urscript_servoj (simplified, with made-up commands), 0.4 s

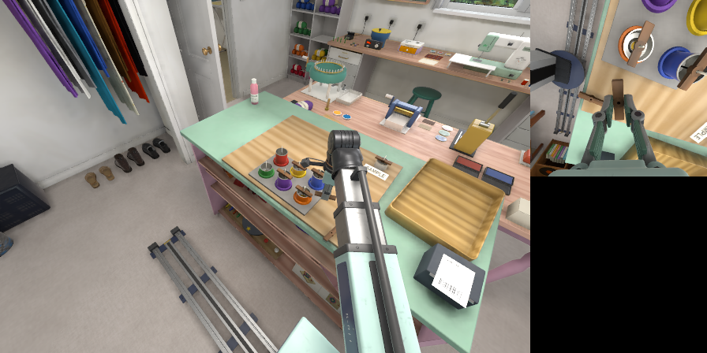R joints -41 103 71 71 0 -103 107, 494 381 136, 0 -1 -100, 92 40 0, 18. Torso joints 690. Base. Camera 13 225 724, 49 47 -74, 69 -73 0
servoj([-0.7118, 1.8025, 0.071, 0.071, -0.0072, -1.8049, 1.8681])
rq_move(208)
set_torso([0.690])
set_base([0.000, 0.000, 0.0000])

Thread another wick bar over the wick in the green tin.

servoj([-0.8487, 1.7996, 0.117, 0.117, 0.0004, -1.8006, 2.1674])
rq_move(229)
